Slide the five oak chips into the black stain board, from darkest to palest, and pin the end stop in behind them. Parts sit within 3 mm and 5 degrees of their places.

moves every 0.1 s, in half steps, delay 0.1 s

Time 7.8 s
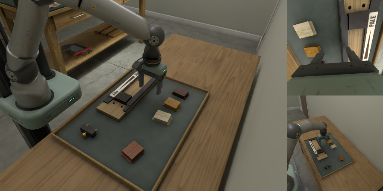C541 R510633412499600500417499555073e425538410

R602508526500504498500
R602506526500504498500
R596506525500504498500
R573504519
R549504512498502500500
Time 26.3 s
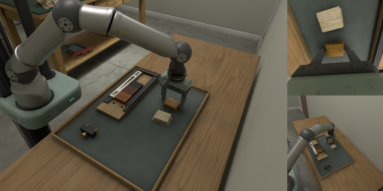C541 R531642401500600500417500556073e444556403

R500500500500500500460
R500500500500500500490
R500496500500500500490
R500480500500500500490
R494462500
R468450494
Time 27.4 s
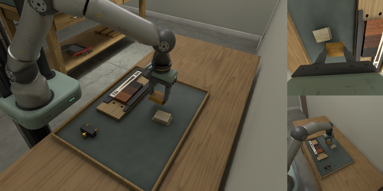C541 R513631398501600500416501555055e427541403

R393502478
R393500478500498500500
R395500478
R401502481500498502500
R423502484
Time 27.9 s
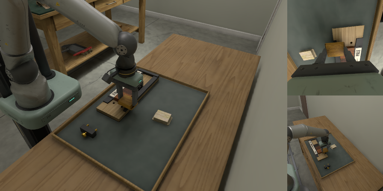C541 R483631391501600500415501553055e404529408

R449500490500498502500
R476500494
hold
hold
hold
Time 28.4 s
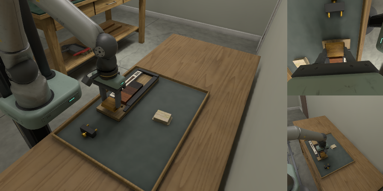C541 R470632389500600500414500552055e396527412

R502512500
R502526500
R502530502
R502526504
R505514510
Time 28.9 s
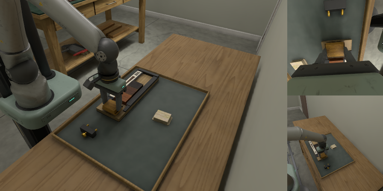C541 R471636389500600500414500552055e399527410

R511504517
R518502529
R523502538
R529502546
R530502550
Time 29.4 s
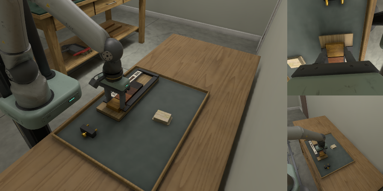C541 R474638395500600500414500552055e401528410

R525500542
R518500529
R511500517
R503500508502500498518
hold
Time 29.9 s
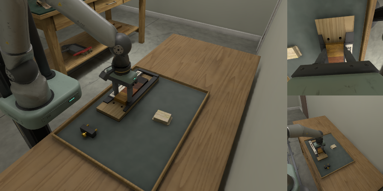C541 R480638404500600499414500552055e405529411

R500500500500500500500
hold
hold
hold
R502484498
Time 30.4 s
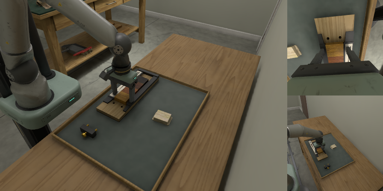C541 R480638405500600500414500552073e405529411

R508470495
R531472482500498500500
R559482466500494500500
R575494457500494500500
R582504454500494500500
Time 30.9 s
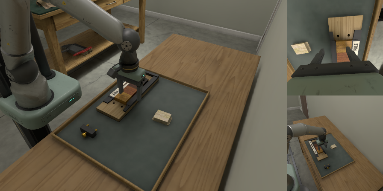C541 R489632399500600500413500549073e408530409

R584508452500494500500
R584508454500494500500
R582508454498494500500
R575508457500494498500
R556506468500494498500
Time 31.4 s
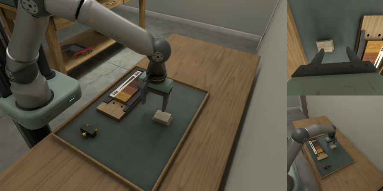C541 R513634386499600500410499544073e427543399

R536504481
R519502491
hold
hold
hold
R500522500
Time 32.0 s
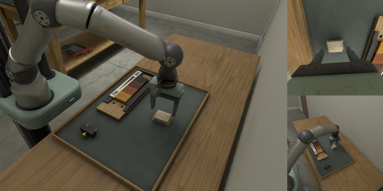C541 R519635383500600500409500542073e434549395

R500542498
R502538498
R500520500
R500510500
hold
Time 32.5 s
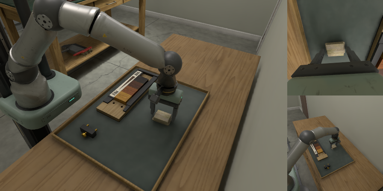C541 R520642383500600500409500542073e436551395

R500500500
R500498500500498500460
R500500500500498500460
R500500500500500500460
R500500500500502500490
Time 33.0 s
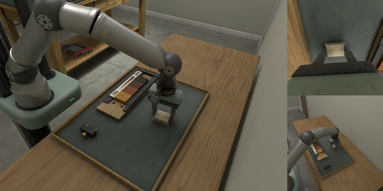C541 R520642382500600500409500542055e436551394

R500498500500500500490
R500482500500500500490
R494462502
R467450506500502500500
R437448507500504500500
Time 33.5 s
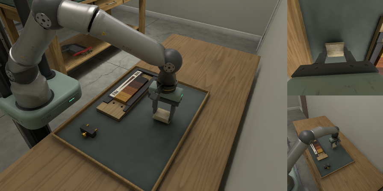C541 R519638383500600500409500542055e434549395

R413466512500506500500
R399492513500506502500
R393502514500506502500
R391502514500506500500
R393502514500506500500
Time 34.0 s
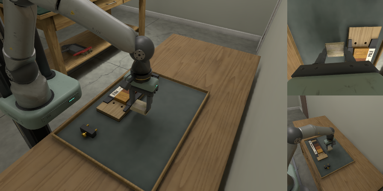C541 R495631386500600500412501547055e414535402

R399502513502506502500
R423500510502506502500
R449500506
R476502502
hold
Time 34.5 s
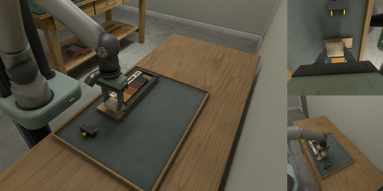C541 R471632389501600500414500551055e397527411

hold
R500498500
R500500500
R500512500
R500526502
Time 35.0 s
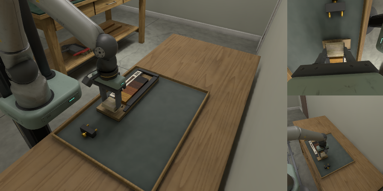C541 R471632389500600500414500551055e396527411

R502530502
R502526504
R505514510
R511504519
R520504530
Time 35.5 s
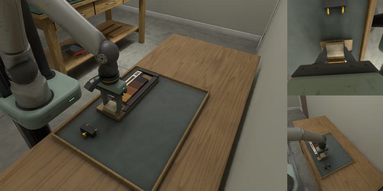C541 R471638390500600500414500551055e399528409

R525504538500502500500
R529504546
R530502552
R527502544
R518502529
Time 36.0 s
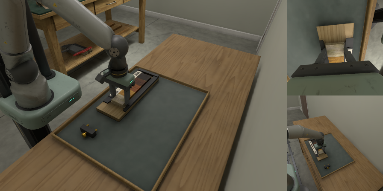C541 R478638401500600500415500552055e403529410

R509502517
R505502508500500500518
hold
hold
R500498500
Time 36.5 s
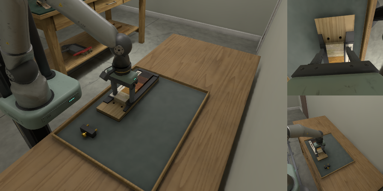C541 R480638405500600500415500552073e405529410

hold
hold
R498482500500500500505
R496466496502500498500
R482462475513500491500
R466470449523500486500
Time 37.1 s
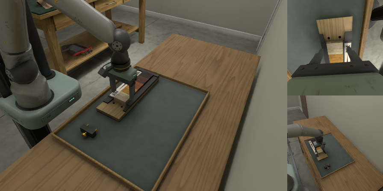C541 R479633404501600502414500552078e403528411

R455484435529500482500
R451498428534500480500
R449504424534500478500
R447504424534500478500
R447504424536500479500
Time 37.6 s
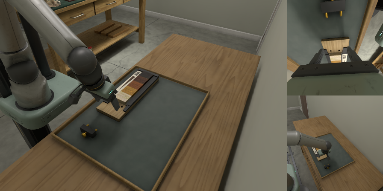C541 R466631384520593531415501552078e392526409

R450502422536500479500
R449502424534500480500
R453506430529500482500
R467514451521500486500
R482520475513500493500
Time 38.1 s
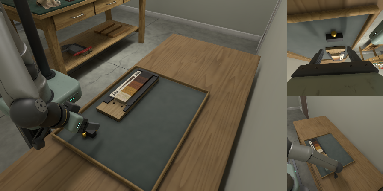C541 R453632364536574557415500553078e391531390

R493514491
R498504498500500500500
hold
hold
R500510500
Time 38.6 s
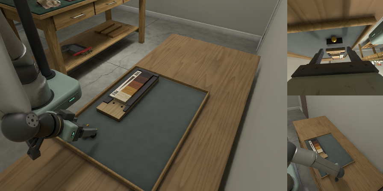C541 R451634362538571560415500553078e391534384

R500522500500498500500
R502532500
R502534502500496500500
R500528502
R500520500500500500460
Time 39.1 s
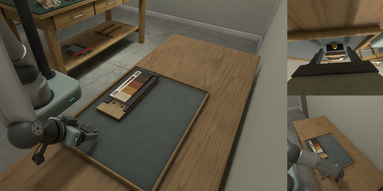C541 R452641362536571561414500551078e393536380

R500510500500500500460
R500502500500500500460
R500500500500500500490
R500498500498500502490
R498484498487500507490
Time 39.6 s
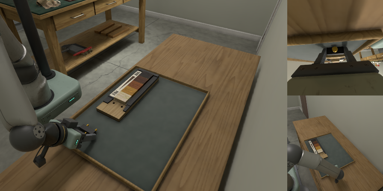C541 R452643362536571561414500551057e393537378

R498466498477502514500
R504450504460500525500
R509444513445500534500
R522456534439500538500
R535474549439500538500
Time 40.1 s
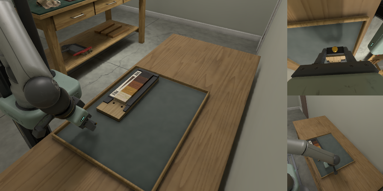C541 R453632364518593531414499552057e391528399

R544488561441500536500
R547494570441500536500
R551494570439500538500
R551492568437500537500
R551488568439500536500
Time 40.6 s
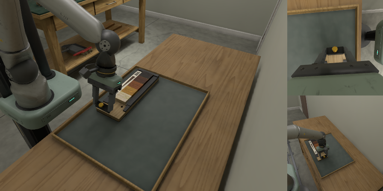C541 R465628383483595474414499551057e396526413

R549490568442500532500
R534502551456502523500
R518514527475502514500
R507512509489500507500
hold
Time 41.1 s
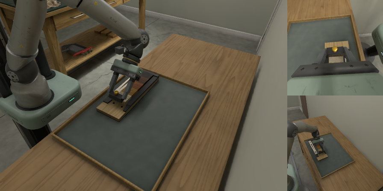C541 R475629396464571440414500552057e422536415

hold
hold
R498510500
R498522500
R500522498
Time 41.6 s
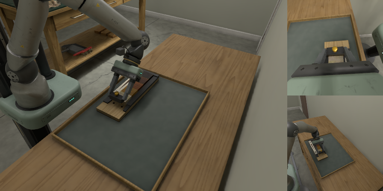C541 R475630396464571439414500552057e424537415

R500518500
R500516500
R500516500
R500516500
R500518500
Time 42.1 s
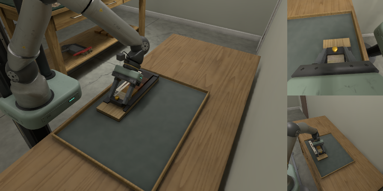C541 R475635396464571439414500552057e426538415

R500512500
hold
hold
R500502500
R500500500500500500531
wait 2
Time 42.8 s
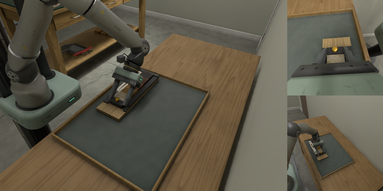C541 R475637396463571439414500551058e428539415

hold
R500498500
R504488506
R507474513
R511452519
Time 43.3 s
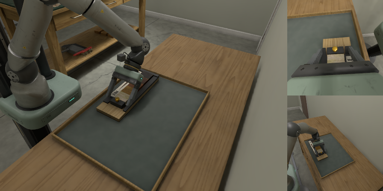C541 R475635397463571439414500551088e427539415

R514432523
R514422523
R512424521
R509442515
R505464508
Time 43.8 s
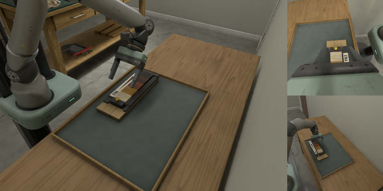C541 R479616403464571439414500551088e422536418

R502484502
R500496500
R500500500
hold
hold
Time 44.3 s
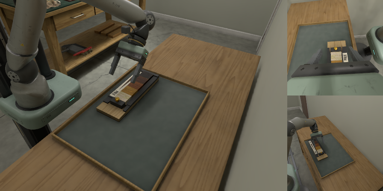C541 R479613403463571439414500551088e421535419

hold
hold
hold
hold
hold
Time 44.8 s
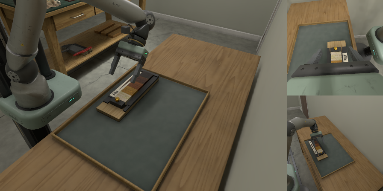C541 R479613403463571439414500551088e421535419

done
